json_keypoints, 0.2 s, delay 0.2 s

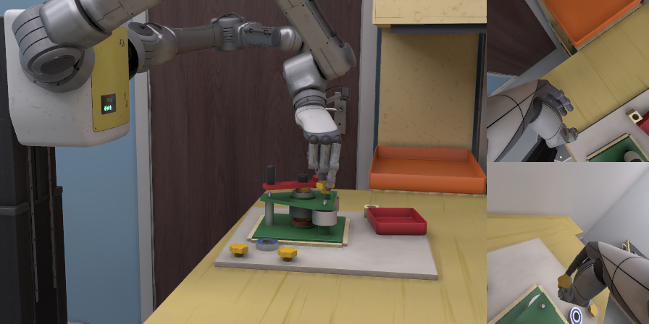R 600 -108 143, 1 -1 -100, 34 -94 2, 15, tips 15 29 134, 16 72 135, 7 48 68, -11 47 60. L 544 291 188, 0 -71 -70, 0 -70 71, 34, tips 15 -26 134, 26 -76 136, 7 -75 135, -11 -43 72. Base. Camera 675 -1395 411, -18 97 -18, 98 18 0
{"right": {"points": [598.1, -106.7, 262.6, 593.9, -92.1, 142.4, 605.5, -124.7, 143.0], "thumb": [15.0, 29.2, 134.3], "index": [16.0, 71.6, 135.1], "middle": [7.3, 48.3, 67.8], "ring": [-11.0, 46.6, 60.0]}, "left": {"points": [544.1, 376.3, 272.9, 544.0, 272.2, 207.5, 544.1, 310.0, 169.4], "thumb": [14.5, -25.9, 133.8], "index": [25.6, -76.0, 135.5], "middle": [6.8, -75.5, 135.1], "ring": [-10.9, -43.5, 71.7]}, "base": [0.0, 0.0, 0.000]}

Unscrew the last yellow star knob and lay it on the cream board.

{"right": {"points": [602.1, -141.4, 254.4, 605.8, -134.8, 134.2, 594.9, -151.8, 134.6], "thumb": [15.0, 41.2, 131.3], "index": [18.1, 61.1, 132.4], "middle": [7.3, 48.4, 67.7], "ring": [-11.0, 47.2, 60.4]}, "left": {"points": [544.4, 375.6, 273.2, 544.3, 271.4, 207.8, 544.4, 309.4, 169.5], "thumb": [14.9, -26.0, 133.6], "index": [25.6, -75.5, 136.2], "middle": [6.6, -75.8, 134.9], "ring": [-11.6, -43.5, 71.3]}, "base": [0.2, 0.1, 0.000]}
